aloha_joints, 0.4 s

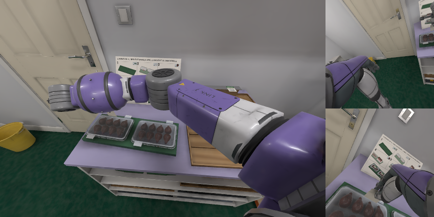R joints 111 7 -91 69 37 -101 109, 648 -55 916, 15 -14 -98, 65 -74 20, 0, tips 15 38 124, 24 50 125, 7 51 125, -10 41 61. L joints 32 67 54 115 79 -113 7, 349 471 1112, 0 0 -100, -100 0 0, 96, tips 15 12 123, 21 -106 124, 4 -106 125, -13 -107 122. Torso joints 397. Base. Head -34 42. Camera 166 -47 1283, 61 -42 -68, -56 -83 0
[0.552, 1.166, 0.937, 2.013, 1.380, -1.968, 0.119, 1.00, 0.015, 0.012, 0.123, 0.021, -0.106, 0.124, 0.004, -0.106, 0.125, -0.013, -0.107, 0.122, 1.933, 0.121, -1.595, 1.206, 0.649, -1.770, 1.898, 0.00, 0.015, 0.038, 0.124, 0.024, 0.050, 0.125, 0.007, 0.051, 0.125, -0.010, 0.041, 0.061, 0.397, 0.000, 0.000, 0.000, -0.600, 0.741]

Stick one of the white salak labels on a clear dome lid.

[0.552, 1.166, 0.936, 2.014, 1.381, -1.969, 0.120, 1.00, 0.015, 0.012, 0.123, 0.021, -0.106, 0.124, 0.004, -0.106, 0.125, -0.013, -0.107, 0.122, 1.890, 0.108, -1.578, 1.199, 0.662, -1.753, 1.900, 0.00, 0.016, 0.042, 0.123, 0.023, 0.048, 0.125, 0.007, 0.049, 0.124, -0.010, 0.041, 0.061, 0.397, 0.000, 0.000, 0.000, -0.598, 0.741]
